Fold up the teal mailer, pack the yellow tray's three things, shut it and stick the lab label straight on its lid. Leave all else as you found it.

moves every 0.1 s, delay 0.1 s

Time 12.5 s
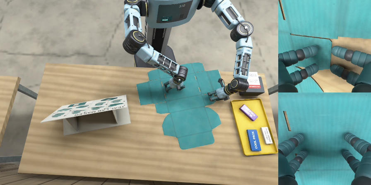C571 R556767351500600500598500519069t519457629i519543629m481543629r481457629e492679378 L621772334471595494594530519019t519518609i519482609m481482609r481518609e643701412

hold
Rm500501500 L499503501t500501500
Ri500501500 L499505501
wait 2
L499504501t500502502r500502502
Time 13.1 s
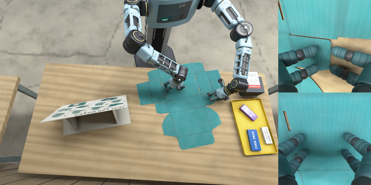C571 R556767351500600500598500519069t519457629i519543629m481543629r481457629e492679378 L621772334471596494594530519019t519517608i519482609m481482609r481517608e643701412

hold
Rt500501500 Lt500503503
Rr500499500 Lr500503503
Ri500501500
R500505501m500501500 L496502501500500500500
R500508501 L493500501t500504504r500504504
L491500501
R499508501m500502500 L491500500
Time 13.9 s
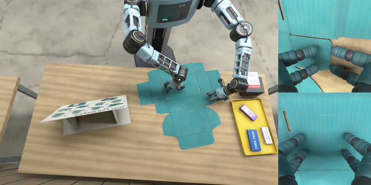C571 R556767351500600500598500519069t519457629i519543629m481542629r481457629e492679378 L621772334472596494594529519020t519518608i519482609m481482609r481518609e643701411

Rt500501501 L493498499
Ri500502501 L493495499
Rr500500501 L493489499r500500501
Rt500502501m500503501 L493483499t500499500r500499500e501489499
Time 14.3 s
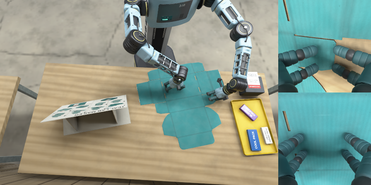C571 R556767351500600500598500519070t519456629i519542629m481542629r481457629e492680378 L619771334472596494594529519022t519521611i519482609m481482609r481521611e642701411

Ri500503501 L491478499t500497499r500497499
L488474498t500496498r500496498
L483472498500500502500t500495497r500495497
L478471497499500505500t500494497r500494497
